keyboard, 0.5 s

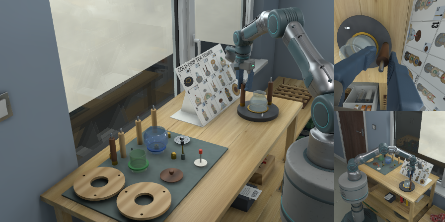R 329 822 1810, 0 100 1, -68 -1 73, 31. Base. Camera 946, -2 46 89, 100 4 0

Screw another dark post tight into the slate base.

> a2 s14 q64
